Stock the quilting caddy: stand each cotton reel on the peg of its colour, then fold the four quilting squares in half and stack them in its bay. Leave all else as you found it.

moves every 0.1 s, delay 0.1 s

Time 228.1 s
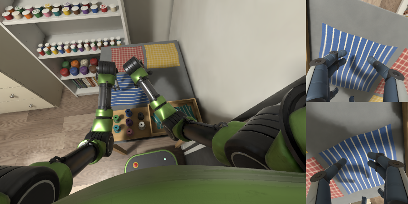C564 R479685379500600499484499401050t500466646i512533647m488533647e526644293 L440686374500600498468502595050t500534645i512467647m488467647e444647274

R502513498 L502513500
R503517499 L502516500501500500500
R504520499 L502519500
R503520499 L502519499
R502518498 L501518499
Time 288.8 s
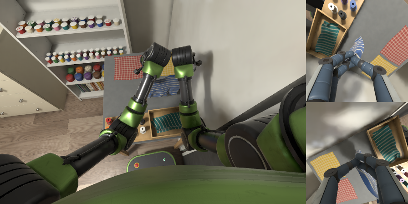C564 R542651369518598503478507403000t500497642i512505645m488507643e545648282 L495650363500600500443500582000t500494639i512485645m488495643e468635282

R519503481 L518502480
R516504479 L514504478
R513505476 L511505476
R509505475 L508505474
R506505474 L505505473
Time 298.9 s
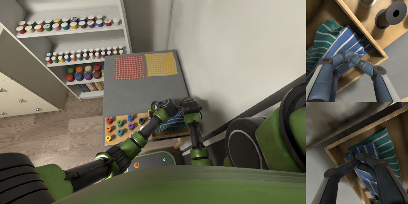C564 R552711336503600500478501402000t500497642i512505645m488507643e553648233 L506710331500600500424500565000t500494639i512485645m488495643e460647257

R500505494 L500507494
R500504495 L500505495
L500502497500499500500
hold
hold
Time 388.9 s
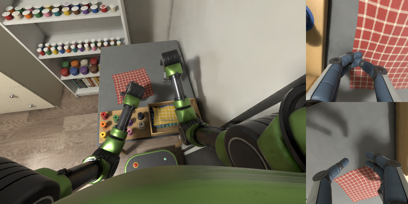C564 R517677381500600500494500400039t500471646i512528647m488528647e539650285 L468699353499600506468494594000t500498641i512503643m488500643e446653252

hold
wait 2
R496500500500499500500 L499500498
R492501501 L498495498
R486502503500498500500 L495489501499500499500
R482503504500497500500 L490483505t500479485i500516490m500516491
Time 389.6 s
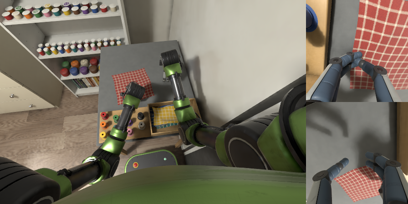C564 R515677381500600500495500400039t500471646i512528647m488528647e538650285 L468699352499600505468495595000t500497641i512503643m488500643e446653252

R477504506500496500500 L483481510499500499500t500490493i500506496m500506496
R474504506500495500500 L476482513498500499500t500513502i500485502m500487502
R472505507500495500500 L472484516t500526504i500476503m500480503
R471506506500495500500 L469486517497500500500t500531505m500479503
R470508506500495501500 L469488517497500500500t500527506i500478504m500480503
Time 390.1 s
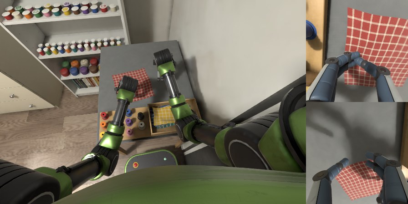C564 R506679384500600500501500400039t500471646i512528647m488528647e535648288 L460692357500600503468497595002t500509643i512492644m488488645e445653255

R471509505500495501500 L469489518497500500500t500513501i500485501m500488501
R471511504500495501500 L469492518
R472511503500495500500 L469494519
R471511503500495500500 L469498519500501500500t500501500i500498500
R472512503500495500500 L469499520
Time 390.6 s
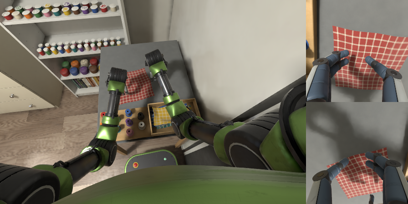C564 R494683386500600500508500400039t500471646i512528647m488528647e531646291 L448689364500600499468501595039t500529645i512472646m488473647e443651263

R474511503501495500500 L472501519
R477510502501495500500 L475501517
R482508501 L480501513500501500500
R486505500500497500500 L485500510
R492502500 L491500505
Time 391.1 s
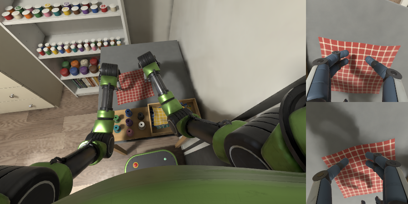C564 R489687391500600500514500401039t500471646i512528647m488528647e532644297 L442689375501600499469501595040t500529645i512472646m488472647e445648273

R496501500
hold
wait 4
R501499498 L501499500
hold
hold
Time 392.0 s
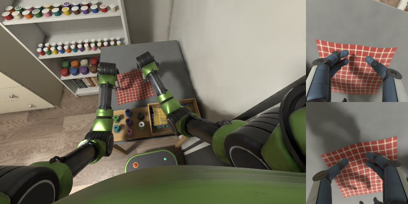C564 R488688391500600500515500401039t500471646i512528647m488528647e531643298 L440689376501600499470501595040t500529645i512472646m488472647e444647274

hold
hold
R501501499 L501501499
R501503498 L502503499
R502507498 L504506499
R502510497 L505508499
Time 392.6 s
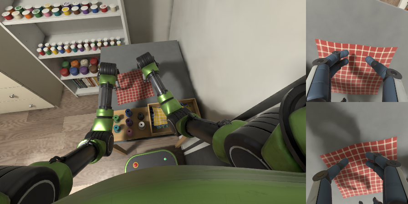C564 R488688390500600500515500401039t500471646i512528647m488528647e531643297 L440689377501600499470501595040t500529645i512472646m488472647e444647275

R502513497500501501500 L506511499
R502515496 L505513499
R502515497 L504514499500500501500
R501514498 L502513499
R501511499 L501510499
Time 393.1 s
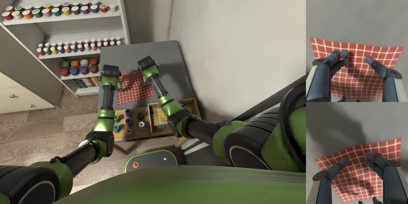C564 R484695386500600500515500401039t500471646i512528647m488528647e527645292 L438695373500600499470501595040t500529645i512472646m488472647e440648270

R500508499 L501507500500500500500
R500505499
R500502499
L500500499
hold
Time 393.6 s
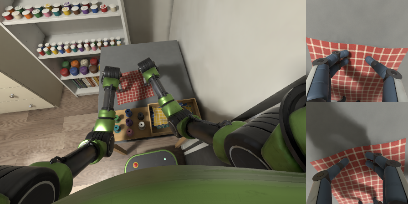C564 R488697390500600500515500401039t500471646i512528647m488528647e532644296 L443697377500600499470501595040t500529645i512472646m488472647e445647274

hold
R500500499 L500500499
R500502499 L500501499
R500503499 L500503499
R501504499 L500504499
R501504499 L500504499
R501505499 L500505499
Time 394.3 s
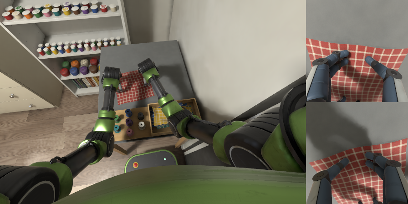C564 R484698386499600500515500401039t500471646i512528647m488528647e528645292 L438698373500600499470501595040t500529645i512472646m488472647e441648270

hold
L500504499
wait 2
R501504499
R501503499t500499500 Lt500500501
hold
Rm500500499
hold
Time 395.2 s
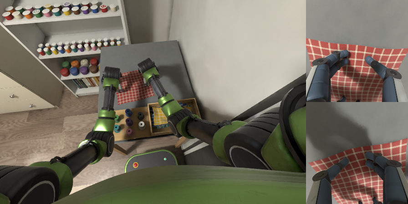C564 R484699387499600499515499401040t500471646i512528647m488528646e527645293 L438698374500600500470500595039t500528646i512472646m488472647e440648271

Lt500501501
Rm500500501
Rm500500501
Lt500502500m500501500
R501503499499500500500
L501503498
R501504499
Li500500501m500501500
L500504499t500502501
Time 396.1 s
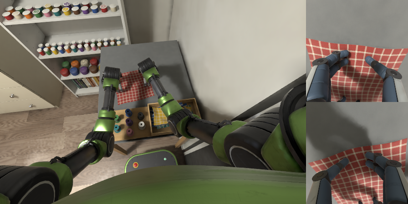C564 R484699386499600499515499401040t500471645i512528647m488528647e527645293 L438698373500600499470500595039t500529645i512473647m488473647e441648271

R501503499
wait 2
Rt500505500i500495500m500495500 Lt500495500i500506500m500505500
L500503499
Rm500495500 Lt500495500m500505500
Rt500505500i500495500m500495500 L501504498t500494500i500506500m500505500
Rt500505500i500495500m500495500 Li500506500m500505500
Rt500505500i500495500m500494500 Lt500494500i500506500m500505500
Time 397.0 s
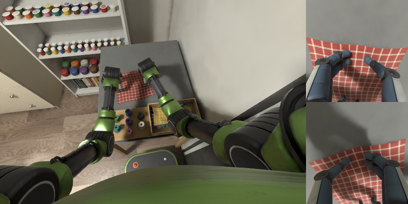C564 R484698386499600499515499401032t500475645i512525647m488524647e527645293 L438698374500600500469500595031t500525646i512476647m488478647e440648271

Rt500505500i500495500m500494500 Lt500500499i500506499m500505500
Rt500505500i500495500m500494500 L500504498i500506499m500505500
Rt500505500i500495500m500494500 Lt500501500i500506500m500505500
Rt500505500i500494500m500494500 Li500505500m500505500
Rt500505500i500494500m500494500 Lt500501500i500505500m500505500
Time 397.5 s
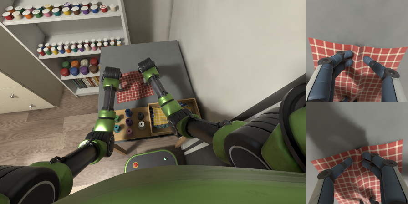C564 R484698386499600499515499401021t500482646i512521647m488519647e527645293 L438698373500600499469501595024t500524645i512482647m488485647e440648271

R500504500t500505500i500494500m500493500 Li500506500m500505500
Rt500505500i500494500m500498500 Lm500505500
Rt500505500i500494500m500499499 Li500501500m500505500
R501503500t500505500i500494499 Lm500505500
Rt500505500i500498500 Lm500506500
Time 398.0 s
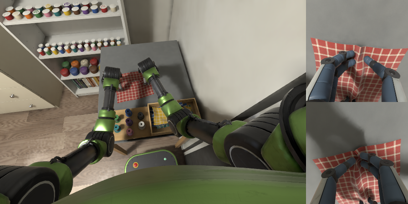C564 R484698387499600498515498401010t500489646i512515647m488515647e527645294 L438698374500600499469501595019t500525645i512486647m488491647e440648271

Rt500506500
Rt500506500 Lt500489497i500509497m500509496
R501504499t500506499 Lt500477491i500519492m500517491
Rt500506497i500493498m500495499 Lt500469485i500525488m500523486
Rt500517490i500483494m500485495 Li500521490
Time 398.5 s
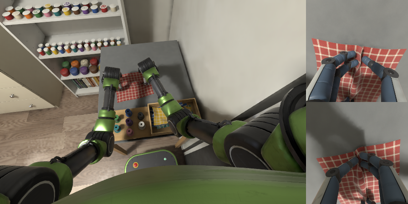C564 R484698387499600499515499401002t500496646i512515647m488515646e527645293 L438699373500600499470501595003t500516643i512492644m488500644e440648271

R501503499t500525482i500475489m500477490 L500501499t500480490m500518490
Rt500527480i500474487m500476488 L500502499
Rt500526481 L500503499t500480490
Ri500476488m500478489 L500504499
R502503500
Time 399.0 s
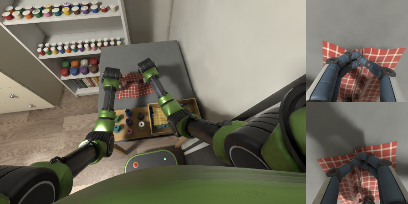C564 R488698390499600498515499401000t500499643i512511646m488511645e532644297 L442699377500600499470501595000t500512641i512499642m488502643e445647274

hold
R501504500m500478490 Lm500518490
hold
Rt500525482
L500503499
R502503500
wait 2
R502499500 L500499499
R502494500501500499500 L500495499
R502487500 L501487499
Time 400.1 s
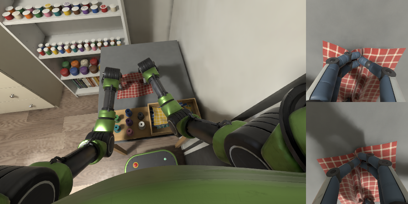C564 R488698390499600498515498401000t500499643i512511646m488511645e532644297 L442699377500600499470501595000t500512641i512500642m488502643e445647275

R502479499502500499500 L501479499t500479489m500519489
R503471498 L501470498
R504466497 L502466498501500500500
R505464498501501499500 L503464499i500514492
R505464499500502499500 L503464499
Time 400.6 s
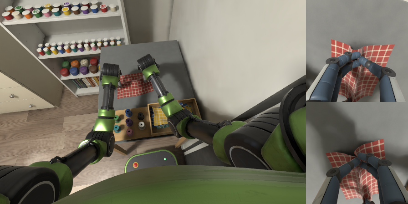C564 R484689386500600500515500401000t500500643i512510646m488511645e527645292 L439690373500600500470500595000t500512641i512499642m488502644e441648270

R506463499 L503463500
R506463498500502500500 L503463499
R508464497500502500500 L506463499
R512465497500503500500 L509464498
R518468496500503500500 L514467497
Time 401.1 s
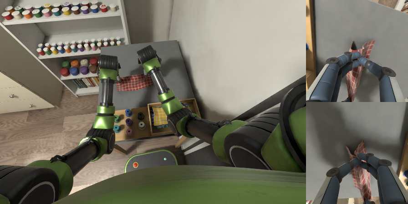C564 R491674389500600500512500401000t500500643i512510646m488511645e531643297 L445675376500600500470500595000t500512641i512499642m488502644e446646277

R523473495501504499500 L520472496
R529480493501505499500 L526479495500501501500
R533486492501506499500 L530484494
R536491491501506499500 L533489493501502501500
R537494491501505499500 L534493493
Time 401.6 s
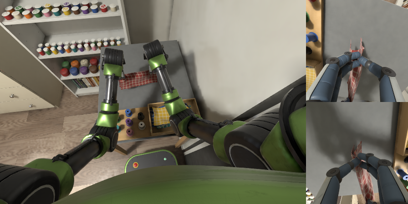C564 R496666383501600501506501400000t500500643i512510646m488511645e529645293 L450667371500600500471500596000t500512641i512499642m488502644e445645276

R537496491501505499500 L535495493501501500500
R537496491501505500500 L535496493501501500500
R537496491501505500500 L535496493501501500500
R537496491501505500500 L535496493501502500500
R537497490501506499500 L535496492
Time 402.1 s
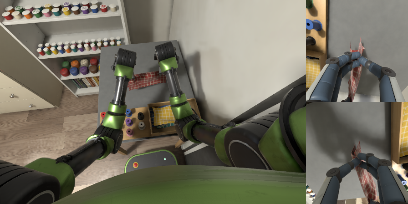C564 R510665380501600503499503400000t500500643i512510645m488511645e535648288 L464665369499600502473498596000t500512641i512499642m488502644e449645275

R536497489501506499500 L535496491501502500500
R536497489502506499500 L535497490502502500500
R535497488502505499500 L534497490
R535498486502504499500 L534498489502502500500
R534498485502504498500 L533498488502502501500
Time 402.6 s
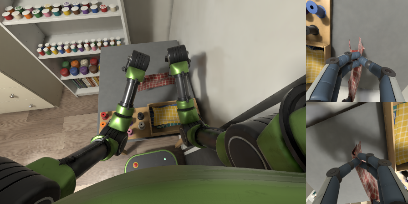C564 R526664375502600505491505401000t500500643i512510645m488511645e541651282 L479664366499600504476496597000t500512641i512499642m488502644e455645273

R533499484502504498500 L534499486502502501500
R532499484503504498500 L533499485502502501500
R530499485503504499500 L530499486502502500500
R527500486502503499500 L527499487502502500500
R521499489502503499500 L521499490
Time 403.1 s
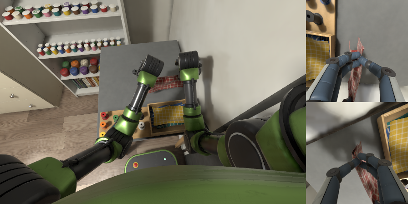C564 R537663370503600508486509401000t500500643i512510645m488511645e544653275 L491663361499600506479493597000t500512641i512499642m488502644e459645271

R515499491 L516500492502501500500
R509499494 L509500495i500515492
hold
L501499498500500500500
R500499499
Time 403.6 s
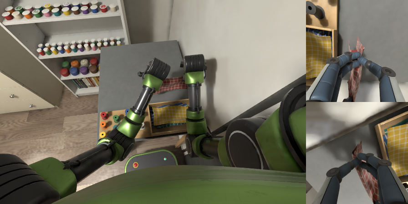C564 R543663368504599509484510402000t500500643i512510645m488511645e545654271 L497664359498600508480491598000t500512641i512500642m488502644e461645270

Lt500479489
hold
hold
Lm500519489
hold
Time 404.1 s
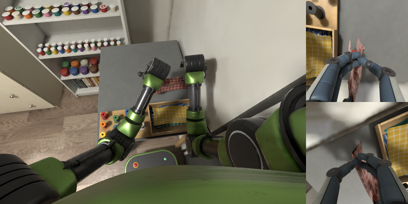C564 R543663368504599509484510402000t500500643i512510645m488511645e546654271 L497664359498600508480492598000t500512641i512500642m488502644e461645270

hold
R500500497 L499500496
R500501494 L500501493
R501502489 L500502489501500500500
R501503485501500500500 L501503486502500500500
R502504482 L501505482
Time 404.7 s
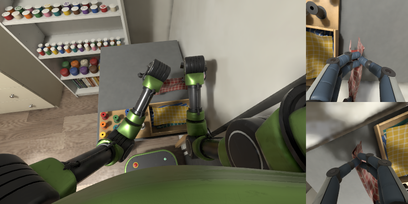C564 R543664366504599510484510402000t500500643i512510645m488511645e546654270 L497664357499600509480491598000t500512641i512500642m488502644e461646269

R502505479501501500500 L502506479502500500500
R503506478501501500500 L503506477502499500500
R502506477 L503506477503499500500
R502506477 L503506477
R502506477501500500500 L502506477502500501500
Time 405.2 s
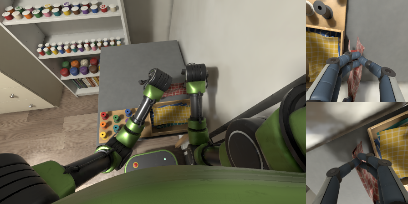C564 R544666358504599511484511402000t500500643i512510646m488511645e547655261 L498667349498599512479488597000t500512641i512500642m488502644e458649262

R502506477 L502506477502500500500
R503506477501501501500 L502506477502500500500
R503506477 L502507477503499500500
R503506477501501500500 L503506477
R502506477501500500500 L503507477503499501500
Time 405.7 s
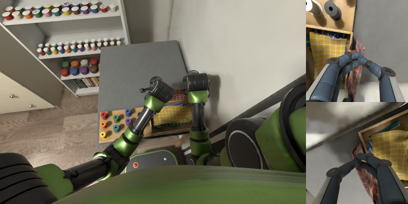C564 R545669349503599512483512402000t500500643i512510646m488511645e548655250 L500669341498599515479485597000t500512641i512500642m488502644e455652254

R502506477502500500500 L503506477503500501500
R502507477 L502507477503500501500
R503507477 L503507477503500500500
R503507478 L503507477502499500500
R503507478500501501500 L503507477502499500500
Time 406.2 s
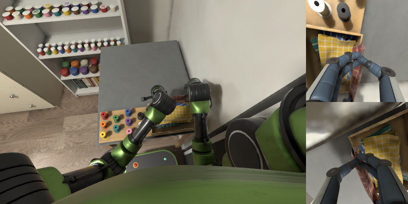C564 R546672341503599514483514403000t500500643i512510646m488511645e549654238 L501672332497598519479481596000t500511641i512500642m488502644e452654247

R503507478 L503507477502499500500
R503507478 L502508477503499500500
R502507477 L502508477503499500500
R502507478501501501500 L502508477503499500500
R503508478 L503508477503500500500
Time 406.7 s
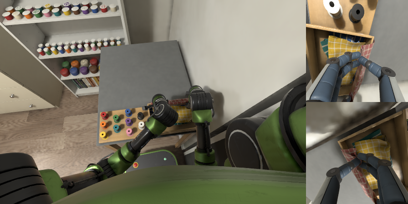C564 R547675332503599514482514403000t500500643i512510646m488511645e550651227 L502675323497597523477477595000t500511641i512500643m488502644e447655241

R503509478 L503509478503500500500i500515492
R503509478 L503510478503500500500t500479489
R503510479501500500500 L502511479503500501500m500520488
R503510479 L502512479
R503511480 L502512480503499501500t500478488
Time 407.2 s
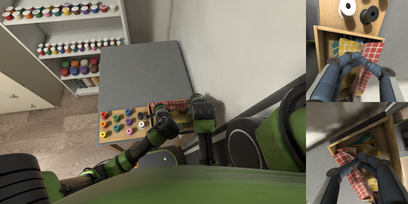C564 R549680323502599515481515403000t500500643i512510646m488511645e550646213 L504680314496596527477472593000t500511641i512500643m488502644e442655236

R502511482501500500500 L502512482
R502511484 L502511485503500500500
R502509487 L501509488
R501506490 L501507490
hold
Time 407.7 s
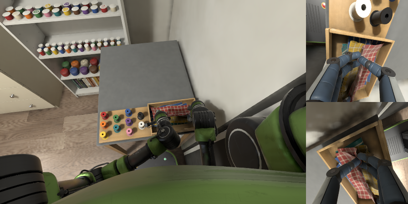C564 R550684317502599516481516403000t500500643i512510646m488511645e550641206 L505684308496595530477469592000t500511641i512500643m488502644e438655234

R500502497
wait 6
L499500500
hold
R499499500
hold
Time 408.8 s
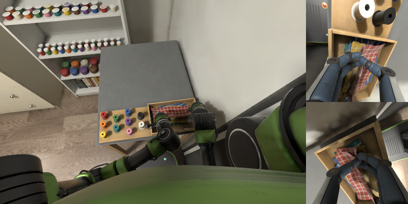C564 R550684316502599516481516403000t500500643i512510646m488511645e550641205 L505685308496595530477470593000t500511641i512500643m488502644e438655233

hold
R500500500
hold
Rt500521485i500480490m500481491 Lt500480490i500513493m500516490
Rt500506494i500491495m500491496 Lt500490497i500501499m500502497
Rt500488501i500503500m500503500 Lt500503503i500487503m500486502
Rt500482503i500508501m500507502 Lt500508504i500483504m500481502
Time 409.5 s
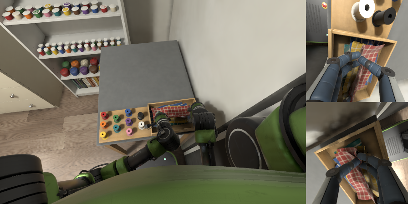C564 R550684316502599516481516403000t500498642i512509645m488510645e550641205 L505685308496595530477470593000t500511642i512499643m488500645e438655233

Rt500481503i500510502m500510502 Lt500510504i500482503m500481502
Rt500488502m500507502 Lt500507502i500490501m500488501
Rt500496501i500503501m500503501 Li500496500m500495500
hold
R500500498t500501500 L500500498m500501500
R500500496 L500500496
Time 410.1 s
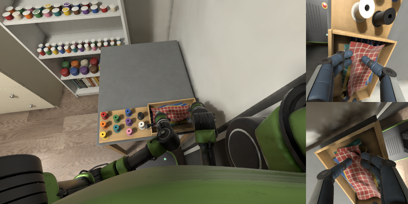C564 R550684316502599516481516403021t500480646i512518647m488519647e550641205 L505685308496595530477470593021t500519646i512482646m488481646e438655233

R500500493498500500500 L500500493499500500500
R501498491497500500500 L501498491497500500500
R501495489496500500500 L501496489496500500500
R501493488496500499500 L501493488496500499500
R501491488495500499500 L501491488496500499500
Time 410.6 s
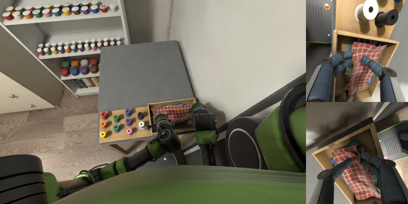C564 R550684314502599513481513403020t500481645i512518647m488518647e550640204 L505684305496596528477472593021t500520646i512482646m488482646e437655233

R501489489495500499500 L501489489495500499500
R501488492495500499500 L501488491495500499500
R501486496495500499500 L501486495496500500500
R500485502495500499500t500497500i500503500m500503500 L500485502496500500500t500503500i500497500m500497500
R498484509495500499500 L498484510496500500500
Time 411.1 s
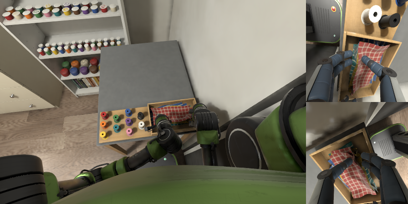C564 R551680310503600507481507402020t500481645i512518647m488518647e550641204 L505680301497597522477478595021t500520646i512482646m488482646e438655234

R497483517496500500500t500494500i500506500m500506500 L497483518496500499500t500506500i500494500m500494500
R496482525497500500500 L495483525m500495500
R495482532 L495482531t500503500
R494482537498500500500 L494482536
R495485533 L495484533
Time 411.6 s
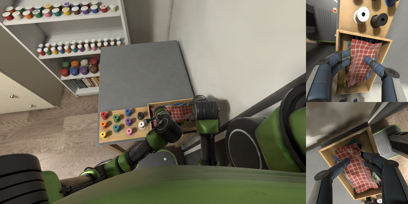C564 R550673317503600502481502402032t500475645i512524647m488524647e550648218 L504674308498598518477482596032t500525646i512476646m488476646e444655237

R496490521 L496490522
R498495509
hold
hold
L500499499500500500500
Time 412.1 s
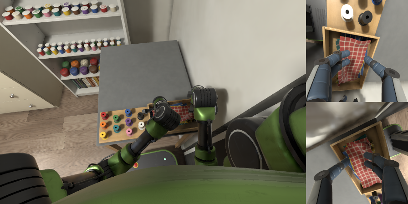C564 R548669325503600500481501402033t500475645i512524647m488525647e549652231 L503670316498598518477482596033t500526646i512475646m488476646e448655241

Rt500496500i500504500m500504500 L499499500t500504500i500496500m500496500
R499499501t500488500i500512500m500512500 L497498500499499500500t500513500i500488500m500487500
R499498502t500480500i500520500m500520500 L493496501498498500500t500520500i500480500m500479500
R498497504t500475500i500526500m500525500 L488492503496497499500t500526500i500474500m500474500
R498495505500501499500t500472500i500528500m500528500 L484489505494496499500t500527500i500472500m500472500
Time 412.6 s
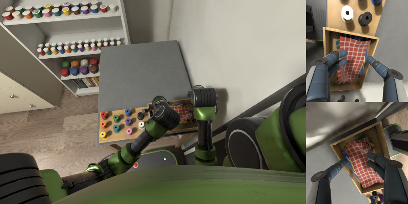C564 R548669326503600500481501402060t500461646i512537647m488538647e549653232 L502669317497599516476484596061t500540646i512462647m488462647e448655242

R497494507t500473500i500525500m500528499 L480486506493495498500t500527499i500471499m500476500
R497493508t500478500i500523499m500520500 L476485507492494499500t500523499i500477499m500477499
R497493509501501500500t500486499m500515499 L473485507492494499500
R497493509t500493499i500509499 L472486507492494499500
R497493510 L471488506493495499500
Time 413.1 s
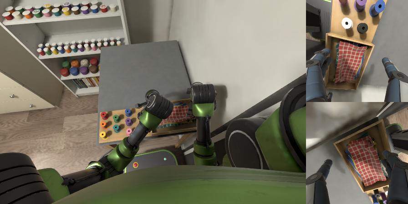C564 R547667329504600500480501402126t500427646i512572647m488572647e549654237 L493664320499600506469494595126t500574645i512427646m488427646e450654246

R497493509500501500500 L470490505495495499500
R497493509t500499500 L469492504497495499500
R497492509 L468493503
R497493509 L468495502499496500500
R497493510500501500500 L468496502500496500500
